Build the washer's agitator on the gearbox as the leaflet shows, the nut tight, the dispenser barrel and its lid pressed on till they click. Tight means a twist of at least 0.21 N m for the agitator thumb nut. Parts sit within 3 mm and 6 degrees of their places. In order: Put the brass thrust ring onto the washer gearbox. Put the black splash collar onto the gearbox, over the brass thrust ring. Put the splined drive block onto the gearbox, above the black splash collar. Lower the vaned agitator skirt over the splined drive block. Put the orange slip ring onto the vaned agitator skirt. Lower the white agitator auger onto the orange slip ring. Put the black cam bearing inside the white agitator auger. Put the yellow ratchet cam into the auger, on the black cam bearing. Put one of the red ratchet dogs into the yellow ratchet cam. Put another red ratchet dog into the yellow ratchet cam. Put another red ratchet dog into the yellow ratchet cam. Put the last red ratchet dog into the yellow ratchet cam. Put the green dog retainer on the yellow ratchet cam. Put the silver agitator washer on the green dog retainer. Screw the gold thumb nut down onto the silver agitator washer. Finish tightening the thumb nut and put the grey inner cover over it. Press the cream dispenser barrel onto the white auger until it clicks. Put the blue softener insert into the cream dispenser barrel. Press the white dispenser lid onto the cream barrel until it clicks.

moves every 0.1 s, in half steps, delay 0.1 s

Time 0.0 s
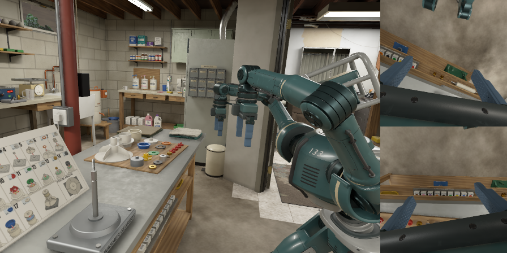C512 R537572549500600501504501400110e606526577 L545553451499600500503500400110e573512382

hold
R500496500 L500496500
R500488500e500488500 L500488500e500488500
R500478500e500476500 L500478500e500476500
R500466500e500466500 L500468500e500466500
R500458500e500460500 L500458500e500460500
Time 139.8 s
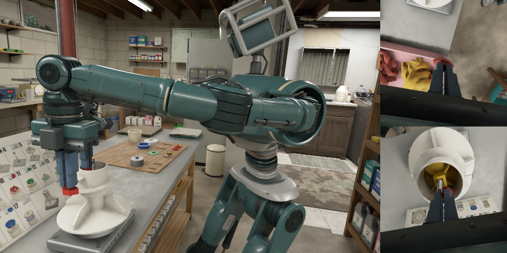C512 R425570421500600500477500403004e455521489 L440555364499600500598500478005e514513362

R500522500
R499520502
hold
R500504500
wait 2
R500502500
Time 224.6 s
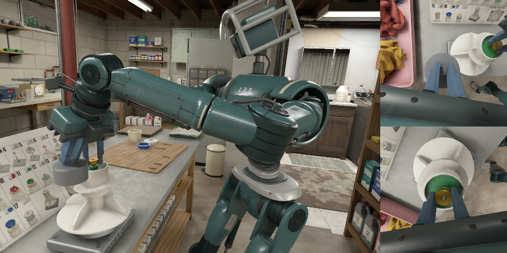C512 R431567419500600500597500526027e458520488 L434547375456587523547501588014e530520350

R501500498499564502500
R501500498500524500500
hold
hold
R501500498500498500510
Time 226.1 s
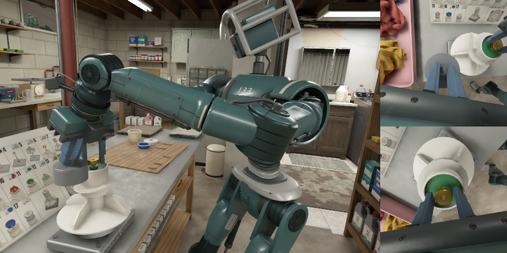C512 R431567419500600500566500575037e458520488 L434547375456587523547501588014e530520350

R500500500500388500500
R500498500500388500500
R500498500500388500500
R500500500500388500500
R500500500500390500500
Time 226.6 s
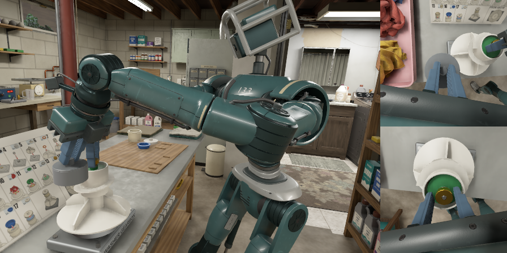C512 R431567419500600500467500595037e458519488 L434547375456587523547501588014e530520350

R500500500500388500500
R500500500500388500500
R500500500500388500500
R499500502502390501500
R499500502502388501500
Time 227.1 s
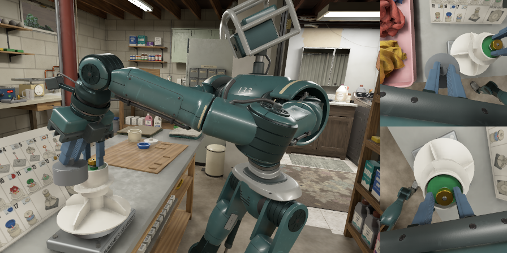C512 R431567419500600500400500508037e458519488 L434547375456587523547501588014e530520350

R500500500500388500500
R501500498500388500500
R500500500500388500500
R500500500500388500500
R500500500502388501500
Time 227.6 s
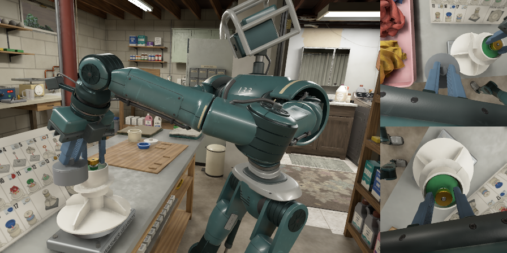C512 R431567419500600499444499417037e458519489 L434547375456587523547501588014e530520350

R500500500502388501500
R500500500501390498500
R500498500501390498500
R500498500500388500500
R500500500502394501500
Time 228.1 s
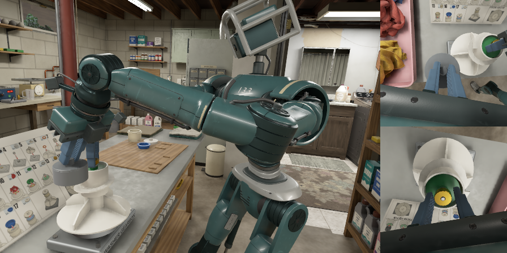C512 R431566419500600500535500406037e458518488 L434547375456587523547501588014e530520350

R500500500502434501500
R500500500500478500500
hold
R500500500500500500500
hold
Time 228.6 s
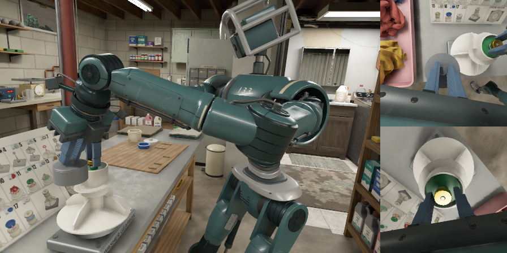C512 R431566419500600500569500427037e458518488 L434547375456587523547501588014e530520350

R500500500500500500463
hold
hold
hold
R503500499500508500500
R503500499500546500500
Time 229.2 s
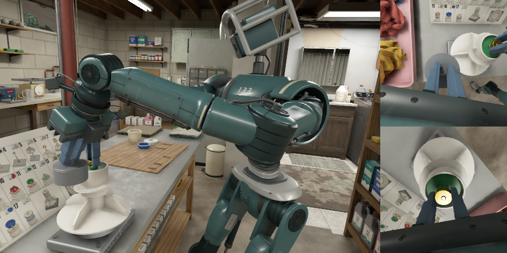C512 R430566419500600500568500427027e458518488 L434547375456587523547501588014e530520350

R503500499500588500500
R503500499498608499500
R503500499497612501500
R503500499499614502500
R503500499498614499500
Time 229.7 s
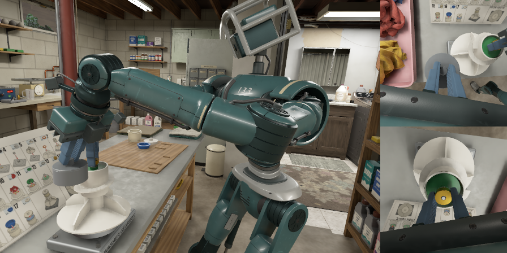C512 R430566420500600500479500402027e458518488 L434547375456587523547500588014e530520350

R504500497498614499500
R502500496497612501500
R502500496497612501500
R502500496497614501500
R502500496497614501500
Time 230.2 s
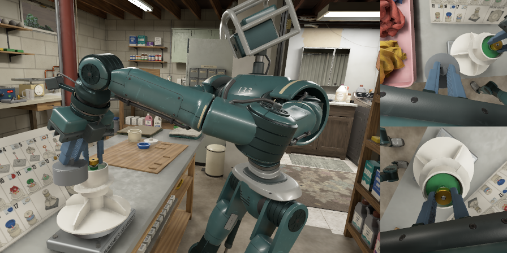C512 R431567420500600501404501471027e458518488 L434547375456587523547501588014e530520350

R502500496497614501500e498508499
R502500496499612502500
R502500496499612502500
R502500496499612502500
R501500498499614502500
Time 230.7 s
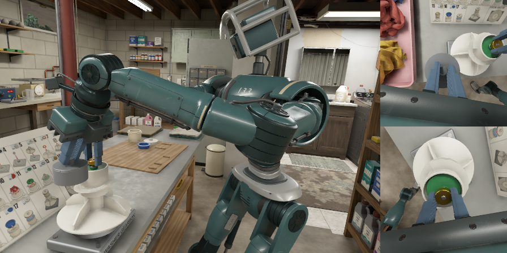C512 R431567420501600500427500569027e458519488 L434546375456587523547501588014e530521350

R501500498499614502500
R501500498499612502500
R501500498499612502500
R501500498499612502500
R501500498499612502500
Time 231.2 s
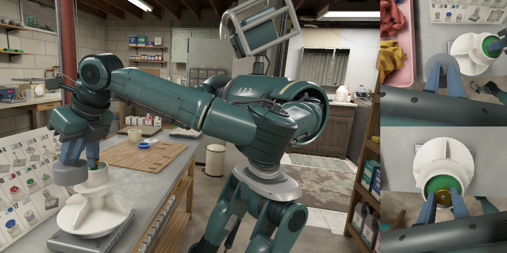C512 R431567419501600500515500599027e458519489 L434547375456587523547501588014e530521350

R501500498500612500500
R501500498500612500500
R501500498500612500500
R501500498500612500500
R501500498500604500500
